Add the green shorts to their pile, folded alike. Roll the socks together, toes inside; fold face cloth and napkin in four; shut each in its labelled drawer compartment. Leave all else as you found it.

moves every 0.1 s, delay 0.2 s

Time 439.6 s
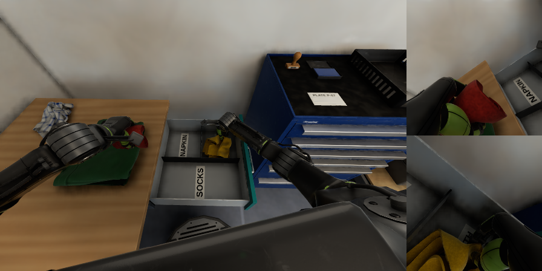C554 R523675376500598480502520598000t506540622i522552623m504560625r488551621l472554609e568604301 L442602325499599514506514401026t515472624i521431625m504431625r487436622l472434609e380580255 E488554

hold
hold
hold
R501500499501500500500t512525489i498490496m501490496r500499499
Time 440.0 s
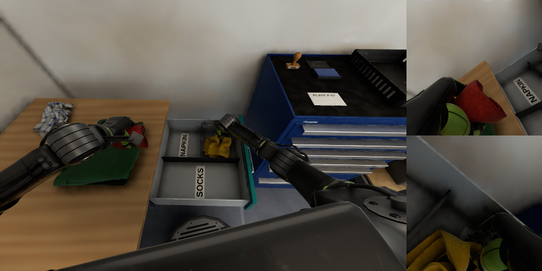C554 R523677378500599484502516599001t506540622i522552623m504560625r488550621l472554609e567605302 L442602325499599514506514401026t515472624i521431625m504431625r487436622l472434609e380580255 E488554

R501500498t511513496i499498499m500494498r500504500l500504500
R500499497502500500500t510498501i499506501m500499499r500509501l500507500
R500499496503501500500t509491502i500510502m500502500r500512501l500507500
R500499496503500500500t509489502i499510501m500503499r500511501l501508500
R501499496503500500500t506490501i499508500m500504500r500508500l500507500
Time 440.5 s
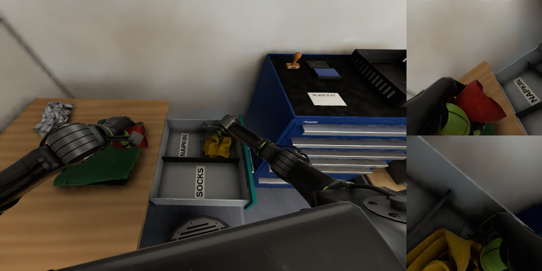C554 R523677378500599486502514599003t507539623i521555624m504561626r488554621l472557609e568605301 L442602325499599514506514401026t515472624i521431625m504431625r487436622l472434609e380580255 E488554

R501498496504500500500t504490500i500505500m500504500r500505500l500507500e507501497
R501498496504500500500t502490500i500504500m500505500r500504500l500506500
R500497496504500500500t499494500i500503500m500504500r500504500l500505500
R500497496505500500500t498497500i500505500m500506500r500505500l500506500
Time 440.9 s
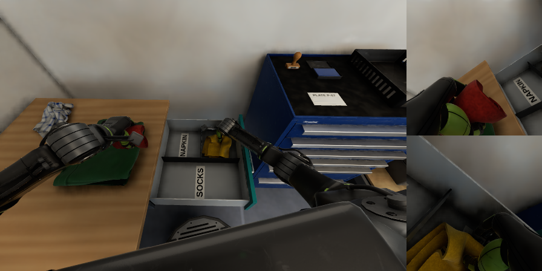C554 R523677376500599490502510599021t517529624i520565625m504564625r488565621l472565609e570606299 L442602325499599514506514401026t515472624i521431625m504431625r487436622l472434609e380580255 E488554

R500496496505500500500t498500500m500504500
R500494497505500500500t498500500m500503500r500503500l500503500
R501489498505500500500t499500500
R501484499504500500500i500501500m500501500l500501500
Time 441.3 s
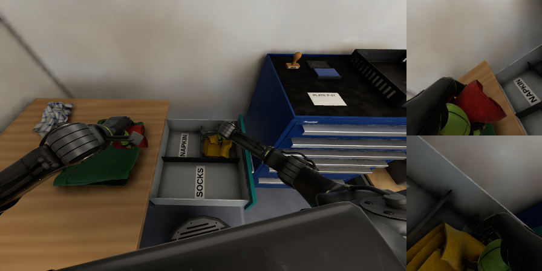C554 R523676375500600498502502600034t516522624i521571625m504571625r488571621l472573609e573608296 L442602325499599514506514401026t515472624i521431625m504431625r487436622l472434609e380580255 E488554

R501482499504500500500
R500481499503500500500
R500482498502497500500
R500482498501494500500t500501500i500499500r500495500l500495500
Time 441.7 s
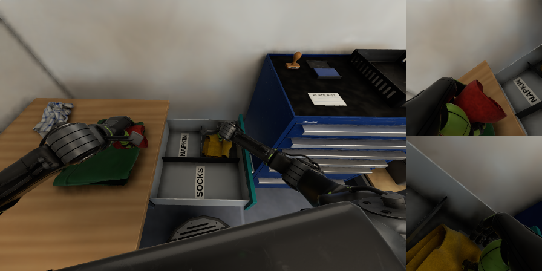C554 R523670375500600505502495600035t515522624i521572625m504572625r488573621l472575609e576608294 L442602325499599514506514401026t515472624i521431625m504431625r487436622l472434609e380580255 E488554

R501482497501492500500t500505499i500497499m500498499r500497500l500498500
R501482496500491500500t499500500i500499500m500499500r500499500
R500482494500491500500t500506499i500497499m500498499
R500482493500491500500t500500501i500499501m500498501
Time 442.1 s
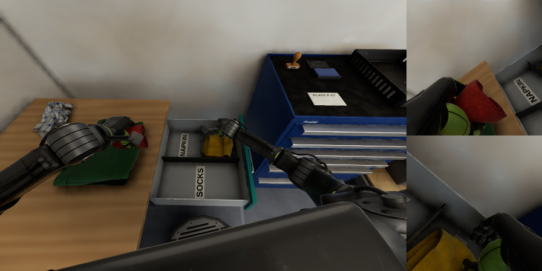C554 R523663374500600507494493600034t515523624i521571625m504572625r488569621l472572609e581606294 L442602325499599514506514401026t515472624i521431625m504431625r487436622l472434609e380580255 E488554

R500485493500492500500t501505499i500498500m500499500
R500487494500494500500t500498500i500501500m500501500r500499500l500499500e511491503
R501490495500495500500t500498500i501500500m500499500
R501492497m500499500
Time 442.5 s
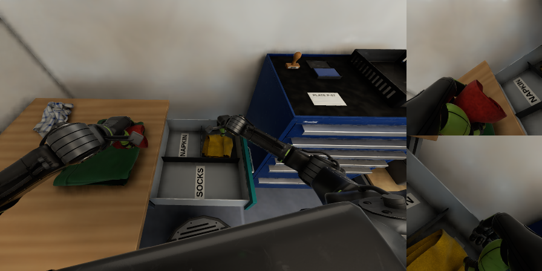C554 R523655372499600507481493598029t515526624i521569625m504570625r488571622l472572609e587603294 L442602325499599514506514401026t515472624i521431625m504431625r487436622l472434609e380580255 E488554

R499495498499499501500
hold
Ri499500500
hold
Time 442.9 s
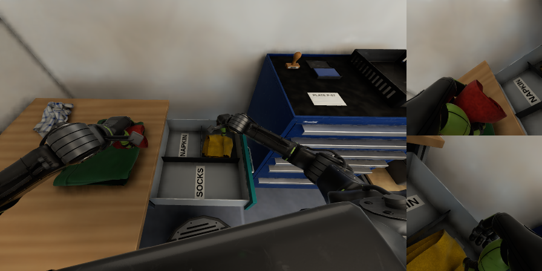C554 R523652370498600507477493597030t515524624i522569625m504569625r488570621l472572609e589601295 L442602325499599514506514401026t515472624i521431625m504431625r487436622l472434609e380580255 E488554

R501500499m500501500r500501500l500501500
R500503496
R498506493500502500500t500498500i500502500m500502500r500502500l500502500
R496509491499504500500
R495513489498504499500t500496500i500503500m500503500r500503500l500503500
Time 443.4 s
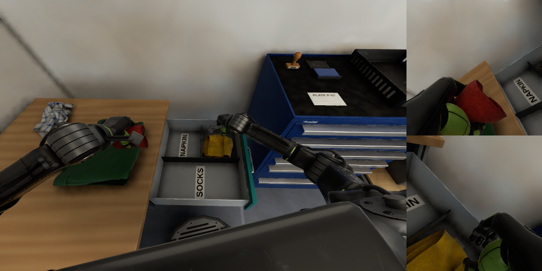C554 R523653370498600506477493597030t515524624i521569625m504570625r488570622l472572609e589601295 L442602325499599514506514401026t515472624i521431625m504431625r487436622l472434609e380580255 E488554

R495515488498505499500
R495515488498505500500t500496500i500503500m500503500r500504500l500504500
R495516489498505500500i500503500
R497517491498506500500t500497500i500503500m500503500r500503500l500503500
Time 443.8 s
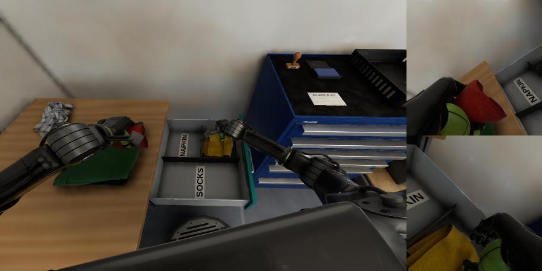C554 R521659366500600504483496598037t515521624i521572625m504573625r488573622l472575609e587604292 L442602325499599514506514401026t515472624i521431625m504431625r487436622l472434609e380580255 E488554

R498518493498506500500
R499519496498504499500
R500519498
R500518499500501500500
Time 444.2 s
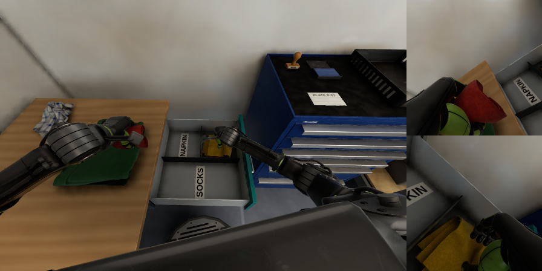C554 R520666362500600501491499600042t515518624i521575625m504575625r488576622l472578609e582608290 L442602325499599514506514401026t515472624i521431625m504431625r487436622l472434609e380580255 E488554

R500516499
R501514499
R501511499
R500507500
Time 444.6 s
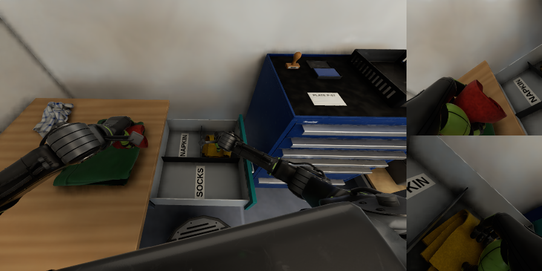C554 R519675362500600500494500600044t515517624i521576625m504576625r488577622l472579609e579611289 L442602325499599514506514401026t515472624i521431625m504431625r487436622l472434609e380580255 E488554

R500503500
R500501499
hold
Rt501501501
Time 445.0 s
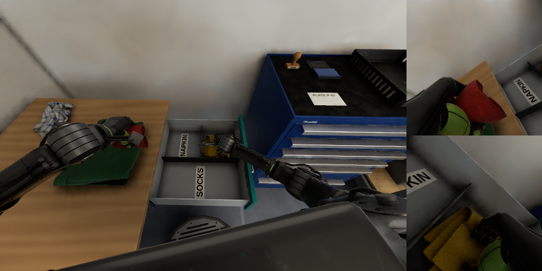C554 R519679362500600500494500600044t515517624i521576625m504576625r488577622l472579609e578611288 L442602325499599514506514401026t515472624i521431625m504431625r487436622l472434609e380580256 E488554

Ri501501500
R500499499
R499498499
R497498499500502500500m500501501
R495499500500504500500
R494500500500505500500
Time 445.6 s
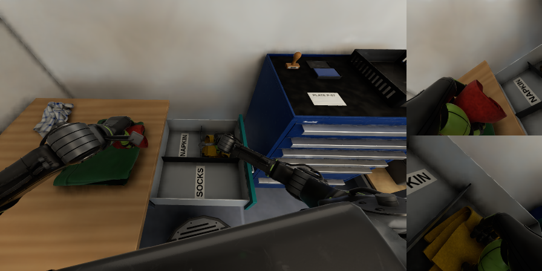C554 R519678362500600500494500600044t515518625i521576625m504576625r488577622l472579609e578611288 L442602325499599514506514401026t515472624i521431625m504431625r487436622l472434609e380580256 E488554

R493499499500505500500
R494499499500505500500t501500499e492501502
R494500500500506501500t501499499i499500500e492501503
R495500500500506500500e491502501
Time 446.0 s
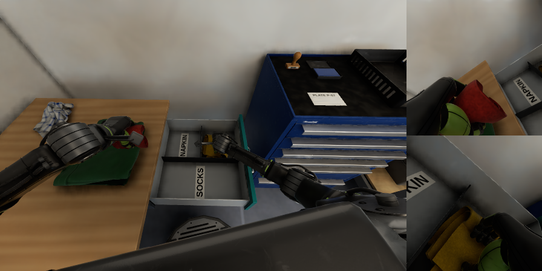C554 R516678362500600500502500600044t515518625i521577625m504577626r488577622l472579609e574613288 L442602325499599514506514401026t515472624i521431625m504431625r487436622l472434609e380580256 E488554

R495500499500505500500m500499500
R495499499500504500500m500499499
R496500499500504500500
R497500499500503500500
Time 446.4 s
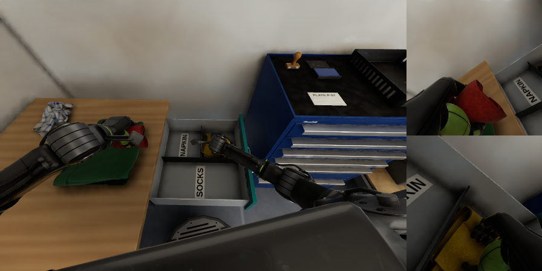C554 R514678362500600500510500600045t515517624i521577625m504577626r488577622l472579609e570613289 L442602325499599514506514401026t515472624i521431625m504431625r487436622l472434609e380580256 E488554

R498500500500502500500t500500501
R499499500i501499500
hold
hold
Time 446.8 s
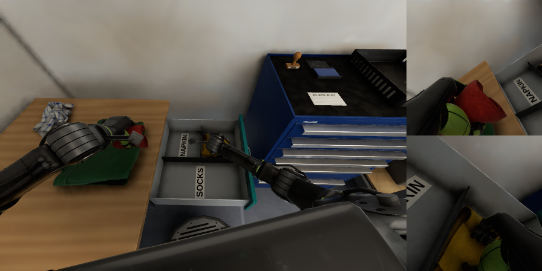C554 R512678362500600500514500599044t515517624i520577625m504576625r488577622l472579609e567614289 L442602325499599514506514401026t515472624i521431625m504431625r487436622l472434609e380580256 E488554

hold
R500501499
R501503499m500500501
R502503500
R504502501
R507502502500499500500t501500499i500501500m500501500
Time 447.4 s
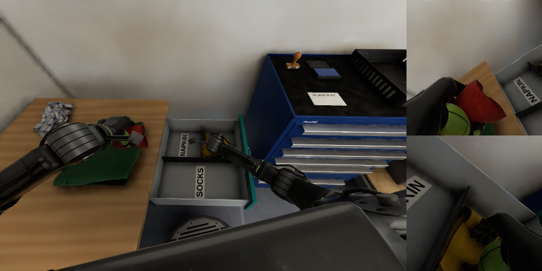C554 R512678362500600500514500599044t515517625i521576625m504576625r488577622l472579609e567614289 L442602325499599514506514401026t515472624i521431625m504431625r487436622l472434609e380580256 E488554

R509502502t501501499
R509501502500499500500
R509501502m499502500
R508501502500499500500
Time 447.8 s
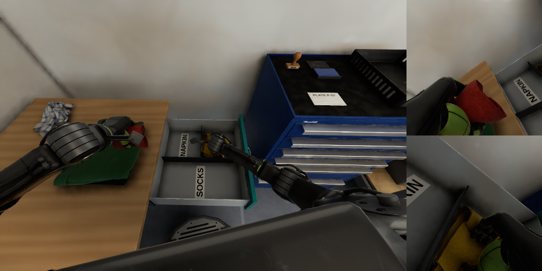C554 R514679363500600500513500599044t516517624i521576625m504576625r488577622l472579609e569614289 L442602325499599514506514401026t515472624i521431625m504431625r487436622l472434609e381580256 E488554

R507502501t499500500i499501500
R506501501m500501501
R506501500t499500501
hold
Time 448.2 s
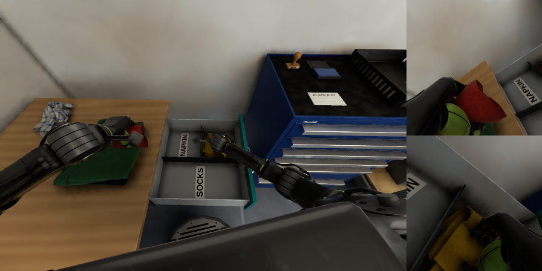C554 R516679364499600500511500599044t516517624i521576625m503577625r488577622l472579609e570613289 L442602325499599514506514401026t515472624i521431625m504431625r487436622l472434609e380580256 E488554

hold
Rt499500500
Ri500500501
R502501499
R502495499i501499501
R502487499t499500500
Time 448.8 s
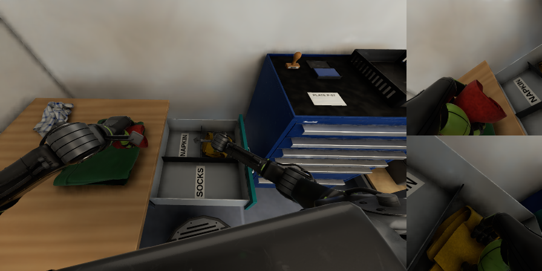C554 R517678364499600500511500599044t516518625i521577625m504577626r488577622l472579609e571613289 L442602325499599514506514401026t515472624i521431625m504431625r487436622l472434609e381580256 E488554

R502477500i501499500m501500500
R501469500501499500500t500499500i500501499r500501500l501501500
R503467499502495500500m500500499e516491504
R506467498503492500500t500498500l500501500e522489503
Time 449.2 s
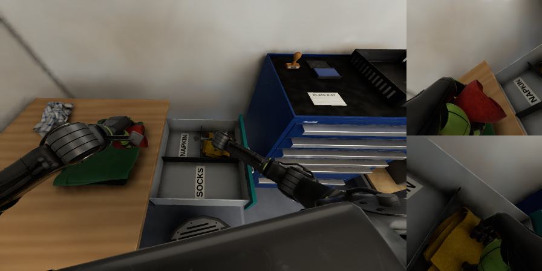C554 R517673364500600500511500599044t515518625i521576626m504577626r488577622l472579609e573612289 L442602325499599514506514401026t515472624i521431625m504431625r487436622l472434609e380580255 E488554

R510468498504492500500r500501500l500501500e524490501
R512469498504492500500i500501500m500501500e525490500
R513470497504492500500l500501500e525488499
R514469497504493500500t500499500i500501500m500502500r500501500l500501500
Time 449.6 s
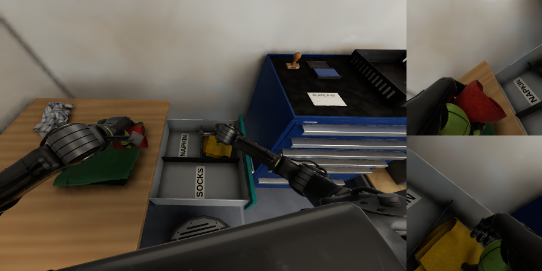C554 R520659364500600505502495600046t515516624i521577625m504577625r488578622l472580609e582609290 L442603325499599514506514401026t515472624i521431625m504431625r487436622l472434609e380580255 E488554

R514470497503494500500m500501500
R514471497502494500500i500501500m500501500r500501500l500501500
R513473497502495500500
R511477497502496500500
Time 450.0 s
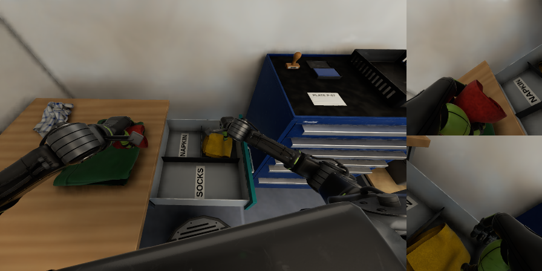C554 R526646363499599510491490599048t515515625i521578625m504579625r488579621l472581609e592603289 L442602325499599514506514401026t515472624i521431625m504431625r487436622l472434609e380580255 E488554

R508483498502497500500
R506487499501497500500
R503493499
hold
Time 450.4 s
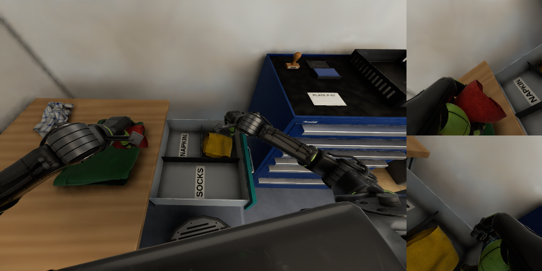C554 R530636362498599514484486598049t515515624i521579625m504579625r488579621l472581609e599598289 L442602325499599514506514401026t515472624i521431625m504431625r487436622l472434609e380580255 E488554

hold
hold
hold
R501497499 L507499498
R502495499501500501500 L515500496499500500500
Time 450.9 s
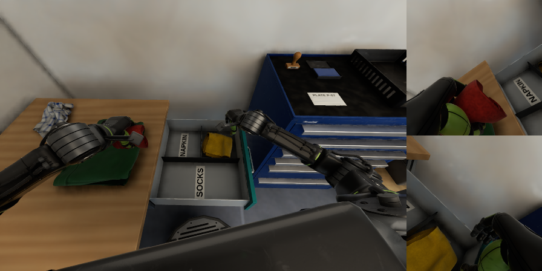C554 R531635362498599513483487598049t515515624i521579625m504579625r488579621l472581609e600597289 L442602325499599514506514401026t515472624i521431625m504431625r487436622l472434609e380580255 E488554

R503493499 L523502495498501500500
R503491499501500500500 L530505494497501500500
R503488499502500500500 L532508494497501500500
R503487499 L530510494498501500500
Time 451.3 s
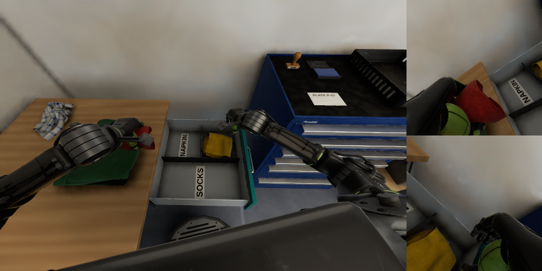C554 R532633362497599514483486597049t515515624i521579625m504579625r488579621l472581609e601596288 L449604323499599512506512401026t515472624i521431625m504431625r487436622l472434609e384583260 E488554

R503487499 L529512493498502500500
R502486499501500500500 L528515493497501500500
R502486498502500500500 L527517494496501500500
R503485499e505492502 L527518494497501499500e520511510
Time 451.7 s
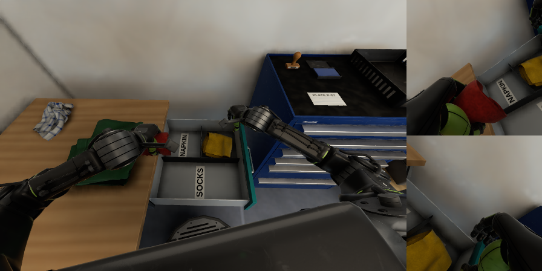C554 R533628362497599516483484597049t515515624i521579625m504579625r488579621l472581609e603594289 L463609321499600508504508400026t515472624i521431625m504431625r487436622l472434609e394590269 E488554

R503484499502500500500e505492503 L525520495497501499500
R502484500 L522522495497501500500
R502485500502500501500 L520524495497501500500
R502485500502500501500 L518525495497501500500
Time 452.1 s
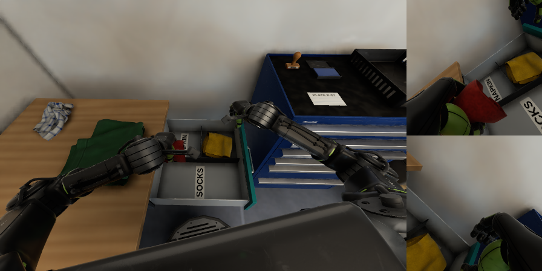C554 R534622362497598519483481597049t515515624i521579625m504579625r488579621l472581609e605592289 L474618319500600502502502400026t515472624i521431625m504431625r487436622l472434609e403595273 E488554

R501486499502500500500 L517526496497501500500
R501485500502500500500 L516528496497501499500
R502485500 L513529496498501499500
R502485500502500500500 L511529496498501500500e507508495
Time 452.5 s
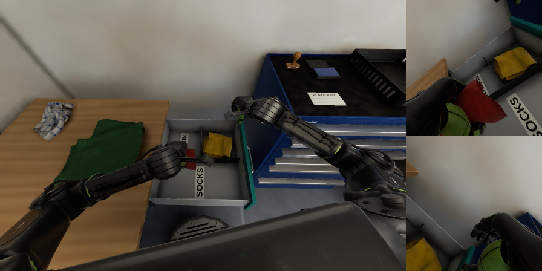C554 R535616362496598521483478596049t515515624i521579625m504579625r488579621l472581609e606590290 L482628317500600498501498400026t515472624i521431625m504431625r487436622l472434609e411601273 E488554

R501486500502500500500 L508530497497501500500e505506496
R500487500502500500500 L506531497e504507493
R500487500502500500500 L504532497498500499500
R501488500502500501500 L503529497498500500500
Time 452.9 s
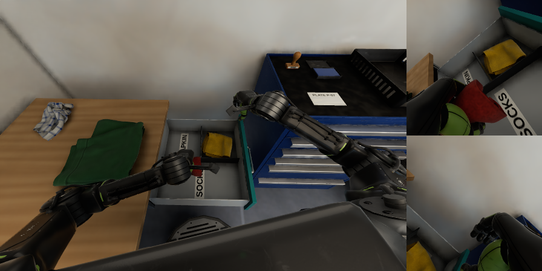C554 R536610363496597524483476596049t515515624i521579625m504579625r488579621l472581609e607588291 L487644316500600492500492400026t515472624i521431625m504431625r487436622l472434609e414605271 E488554

R501492499 L501517498
hold
R499499499
L499499499
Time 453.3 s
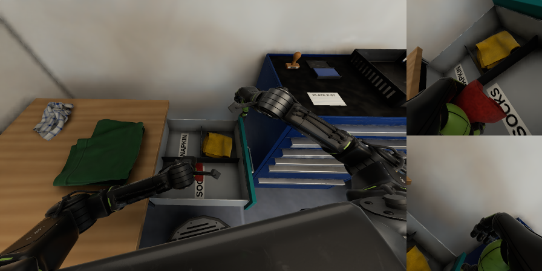C554 R537606363495596526484474595049t515515624i521579625m504579625r488579621l472581609e608586291 L488654315499600490500490400026t515472624i521431625m504431625r487436622l472434609e416608268 E488554

hold
hold
L498499499
R498499498
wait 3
